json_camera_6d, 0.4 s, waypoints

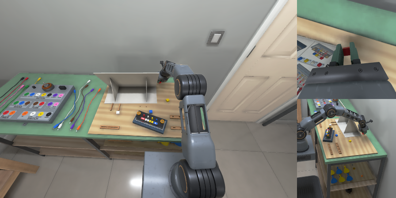R 90 -153 892, -24 29 93, 92 -24 32, 20. Base. Head 2 50. Camera 661, 0 -64 -77
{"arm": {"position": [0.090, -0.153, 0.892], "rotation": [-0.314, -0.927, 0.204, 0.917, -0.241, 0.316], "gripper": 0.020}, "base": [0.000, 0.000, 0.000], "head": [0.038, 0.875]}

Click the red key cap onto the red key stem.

{"arm": {"position": [0.160, -0.070, 0.793], "rotation": [-0.523, -0.844, 0.118, 0.786, -0.425, 0.449], "gripper": 0.000}, "base": [0.000, 0.000, 0.000], "head": [0.038, 0.875]}
